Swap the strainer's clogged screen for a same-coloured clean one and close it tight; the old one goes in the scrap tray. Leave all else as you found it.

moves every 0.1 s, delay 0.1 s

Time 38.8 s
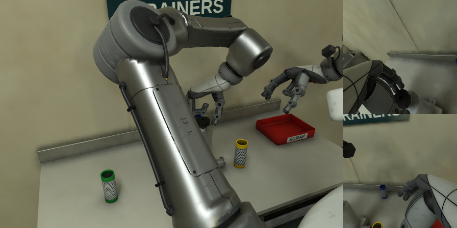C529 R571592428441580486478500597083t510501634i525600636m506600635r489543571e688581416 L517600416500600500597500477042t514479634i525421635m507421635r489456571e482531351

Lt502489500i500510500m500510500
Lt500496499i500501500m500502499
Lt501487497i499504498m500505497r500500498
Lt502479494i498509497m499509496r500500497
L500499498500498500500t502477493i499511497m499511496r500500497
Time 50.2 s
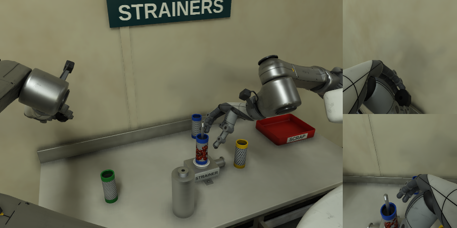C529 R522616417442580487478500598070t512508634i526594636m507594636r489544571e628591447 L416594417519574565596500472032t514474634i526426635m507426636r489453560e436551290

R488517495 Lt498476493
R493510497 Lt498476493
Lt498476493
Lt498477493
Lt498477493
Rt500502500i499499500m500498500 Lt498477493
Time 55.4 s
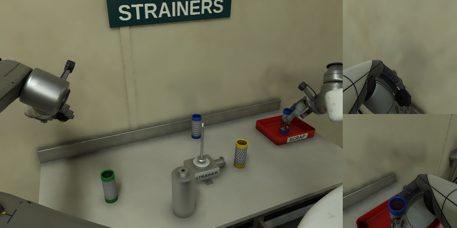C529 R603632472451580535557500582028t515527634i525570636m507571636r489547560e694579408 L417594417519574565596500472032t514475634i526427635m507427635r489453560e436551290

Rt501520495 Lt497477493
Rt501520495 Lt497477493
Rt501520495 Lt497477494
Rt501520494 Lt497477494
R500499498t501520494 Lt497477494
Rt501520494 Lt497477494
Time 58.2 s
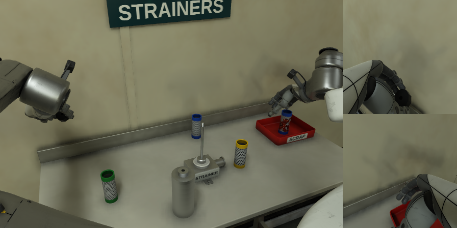C529 R581618466444579525540500592058t513514634i525588635m507588636r489543571e687583418 L417594417518574565596500472032t514475634i526427635m507426635r489453560e436551290

R447500498500490501500 Lt497477493i498512496
R447501498500490501500 Lt497477493
R448501498501489502500 Lt497476494
R448500498501489502500 Lt497476494
R449500498501490501500 Lt497476494
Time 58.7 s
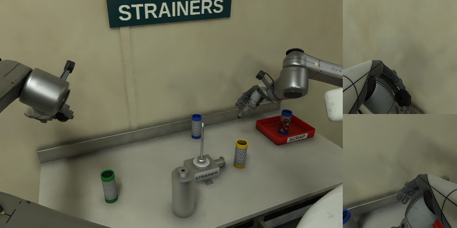C529 R556619467440579514524500597058t513514634i525588635m507588636r489543571e666594436 L417594417518574565596500473032t514475634i525427635m507427635r489453560e436551290

R450500498500490501500 Lt497476493
R456500499500491502500 Lt497476493
R466500500501494502500 Lt497476493
R480500500501496501500 Lt497476493
R492499499 Lt497476493
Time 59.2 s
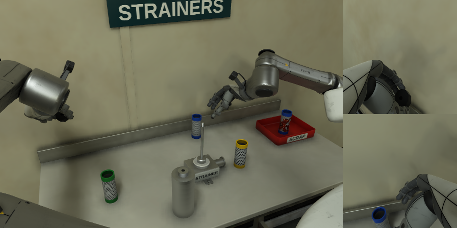C529 R530619467438578504507500600058t513514634i525588635m507588636r489543571e646600444 L417594417519574565596500472032t514475634i525427635m507427635r489453560e436551290

Lt497476493
Lt497476493
Lt497476493
Lt497476493
Lt497476493i499511497
R502499500 Lt497476493
Lt497476493
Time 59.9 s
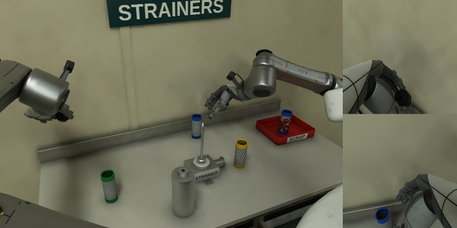C529 R529619467437578504506500600058t513514634i525588635m507588636r489543571e644600445 L417594417519574565596500472032t514475634i526427635m507427635r489453560e436551290

Lt497476493
Lt497476493
Lt497476493
R500501499t500502500i500498500m500498500 Lt497476493
R493509499t500501500i500499500m500499500 Lt497476493
R485518500500500501500t500506500i500497500m500497499r500500499 Lt497476493
R480523500t500501500i500499500m500498500r500501500 Lt497476493
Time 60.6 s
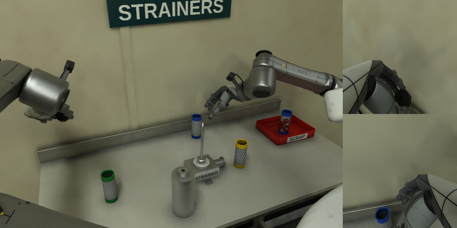C529 R528621467437578504506500600056t513515634i525587636m507587636r489543571e643601445 L417594417519574565596500472032t514475634i526427635m508427635r489453560e436551290

R480524500t500502500i500499500m500499500r500500501 Lt497476493
R483522499t500509499i500495499m500495499r500500499 Lt497476493
R486518499t500501500i500499500m500499500r500499500 Lt497476493
R492510499t500503500i500498500m500498500 Lt497476493
Rt499496500i500501500m500501500r500500501 Lt497476493
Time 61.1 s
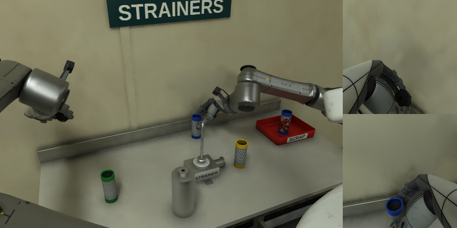C529 R518633468437577504506500600045t514522634i525583635m507582635r489543571e634608447 L417594417519574565596500472032t514475634i526427635m508427635r489453560e436551290

Rm500501500 Lt498476493
Lt498476493
Rt500502500i500499500m500499500 Lt498476493
Rt501506500i500495500m500495500 Lt498476493
Rt501509500i500492500m500492500 Lt498476493
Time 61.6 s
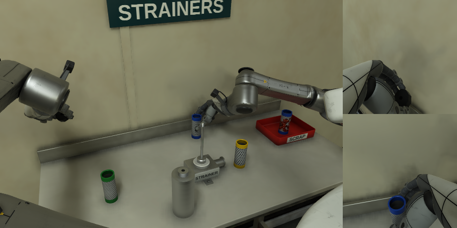C529 R517634468437577504506500600049t513519634i525584635m507583635r489543572e634609447 L417594417519574565596500472032t514475634i526427635m508427635r489453560e436551289

Rt502510500i500490500m500490500 Lt498476493
Rt501509500i500489500m500489500 Lt498476493
Ri500489500 Lt498476493
Rt500503499i500501500m500499499r500500499 Lt498476493
Rt501512497i499500499m499498498r500500497 Lt498476493
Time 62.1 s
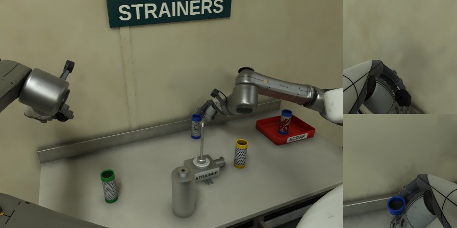C529 R517633468437577504506500600030t515526635i526571636m507573636r489543572e634608447 L417594417519574565596500472032t514475634i526427635m508427635r489453560e436551289

Rt502520494i499496497m499494496r500500497 Lt498476493
Rt501518495i499492498m499491497r500500497 Lt498476493
R501497499t501518495i499489498m500489497r500500497 Lt498476493
R501485499t501518495r500500497 Lt498476493
R501470498t501518495r500500497 Lt498476493
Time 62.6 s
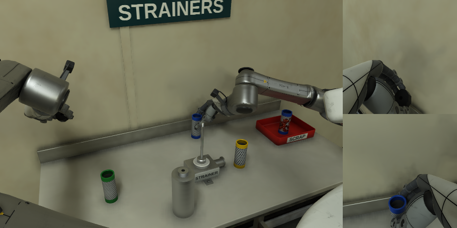C529 R517633468437577504506500600028t515529633i526573635m506574635r489543568e634608447 L417594417519574565596500472032t514475634i526427635m508427635r489453560e436551290

R501456494500499500500t501518495i498491497r500501497 Lt498476493
R502450487499498500500t501518495r500501497 Lt498476493
R502449478499496500500t501518495r500501497 Lt498476493
R503452470500495500500t501518495 Lt498476493
R503457464500493500500t501518495r500501498 Lt498476493
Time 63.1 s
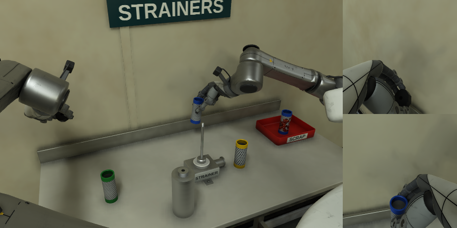C529 R517612463436577501503500600028t515529634i525572635m507573635r489545562e632597447 L417594417519574565596500472032t514475634i526427635m508427635r489453560e436551289

R503460460500493500500t501518495 Lt498476493
R503462459500492500500t501518495r500502499 Lt498476493
R503462458500492500500t501518495 Lt498476493i498511497
R504466457499492500500t501518495 Lt498476493
R504471456499493500500t501518495 Lt498476493
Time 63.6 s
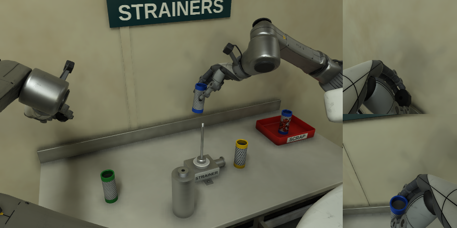C529 R517591442437577494490500600028t515529634i525572635m507573635r489547560e628584446 L417594417519574565596500472032t514475634i526427635m508427635r489453560e436551290

R503483457500494500500t501518495 Lt498476493
R503494458500494499500t501518495 Lt498476493
R503501464500495499500t501518495 Lt498476493
R503503472500497500500t501518495 Lt498476493
R502503484499498500500t501518495 Lt498476493
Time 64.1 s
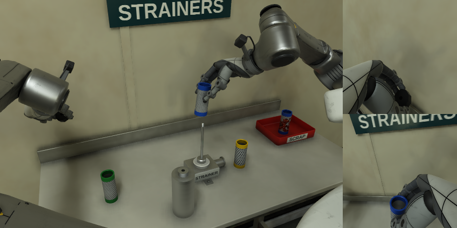C529 R517584422438578488481500598028t515529634i525572635m507573635r489547560e621577445 L416594416519574565596500472032t514475634i526427635m508427635r489453560e436551290

Rt501518495 Lt498476493
Rt500518495 Lt498476493
R502499500t500518495 Lt498476493
R502499499t500518495 Lt499476493
R501501498503500496500t500518495 Lt499476493
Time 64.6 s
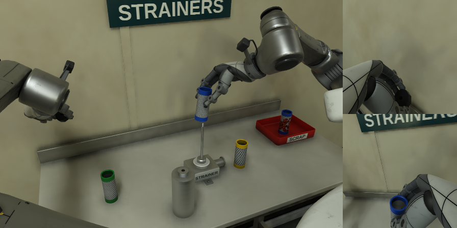C529 R517585417439578486478501598028t515529634i525572635m507573635r489547560e620576445 L416594417519574565596500472032t514475634i526427635m508427635r489453560e436551290

R500506498505500493500t500518495m500489496 Lt499476493
R500519498505500493500t500518495 Lt499476493
R501532499503500495500t500518495i499492498 Lt499476493
R502541499501500497500t500518495e496523505 Lt499476493
R502544500t500518495 Lt499476493
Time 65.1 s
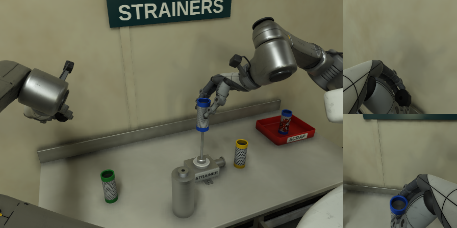C529 R517595416447584490478497598028t515529634i526572635m507573635r489547560e616576445 L416594416519574565596500472032t514475634i526427635m508427635r489453560e436551290

R501546500t500518495 Lt499476493
R501544499t500518495 Lt499476493
R501538499t500518495 Lt499476493
R502529499t500518495 Lt499476493
R502520500t500518495 Lt499476493
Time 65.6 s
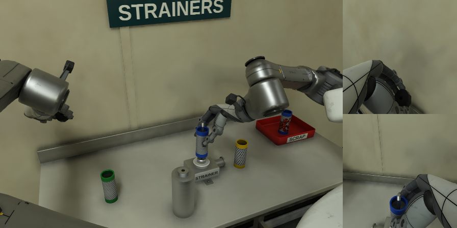C529 R517617416447584490478498598028t515529634i526572635m507573635r489547560e617590447 L416594417519574565596500472032t514475634i526427635m508427635r489453560e436551290

R502513500t500518495 Lt499476493
R501506500t500518495 Lt499476494
Rt500518495 Lt499476494
Rt500518495 Lt499476493
Rt500518495 Lt499476493
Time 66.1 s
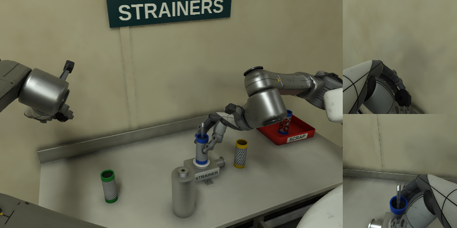C529 R517622416447584490478498598028t515529634i526572635m507573635r489547560e617594448 L416594416519574565596500472032t514475634i526427635m508427635r489453560e436551290

Rt500514496i499494498m500492497 Lt499476493
Rt500505499i500498499m500497499 Lt499476493
R502499500t500499500i500501500m500501500 Lt499476493
R502498500 Lt499476493
R503497500i500501500m500501500 Lt499476494
R503496500t500499500m500501500 Lt499476494
R504494500t500498500i500503500m500503500 Lt499476493
R509487501t499493500i500506500m500506500r500499503 Lt499476493
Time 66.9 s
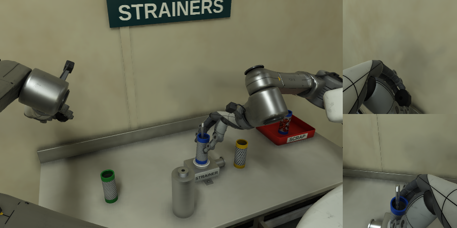C529 R518621416447584490478498598033t515526634i526574635m507576636r489547560e618593448 L416594417519574565596500472032t514475634i526427635m508427635r489453560e436551290

R515478502t498491500i500509500m500509500r500497506 Lt499476493
R519467502t498489500i500511500m500510500r500497507 Lt499476493
R519460499500498501500t498489500i499511500m500510500r500498507 Lt499476493
R510458489500496501500t498489500i499511500m500510500 Lt499476493
R500462479499494501500t498490500i500511500m500510500r500500503 Lt499476494
